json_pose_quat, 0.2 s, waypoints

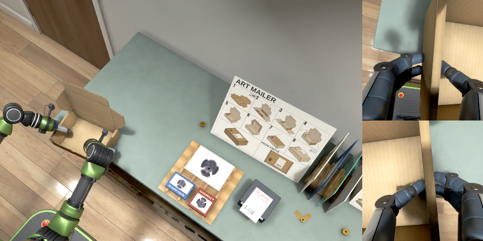R 569 -88 826, 37 6 -93, 15 -99 0, 10, tips 0 -4 144, 12 24 146, -12 23 146. L 536 137 822, 39 -9 -92, 15 -98 16, 18, tips 0 30 144, 12 -5 144, -12 -5 144. Base. Camera 306 -663 2207, 36 26 -90, 58 -82 0
{"right": {"position": [0.569, -0.088, 0.826], "rotation": [0.015, -0.978, -0.075, -0.192], "gripper": 0.010, "thumb": [0.000, -0.004, 0.144], "index": [0.012, 0.024, 0.146], "middle": [-0.012, 0.023, 0.146]}, "left": {"position": [0.536, 0.137, 0.822], "rotation": [0.064, 0.975, 0.089, 0.193], "gripper": 0.018, "thumb": [0.000, 0.030, 0.144], "index": [0.012, -0.005, 0.144], "middle": [-0.012, -0.005, 0.144]}, "base": [0.000, 0.000, 0.000]}

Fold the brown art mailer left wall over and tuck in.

{"right": {"position": [0.569, -0.088, 0.825], "thumb": [0.000, -0.005, 0.146], "index": [0.012, 0.023, 0.147], "middle": [-0.012, 0.021, 0.147]}, "left": {"rotation": [0.018, 0.978, 0.080, 0.192], "gripper": 0.000, "thumb": [0.000, 0.009, 0.138], "index": [0.012, 0.011, 0.137], "middle": [-0.012, 0.012, 0.137]}}
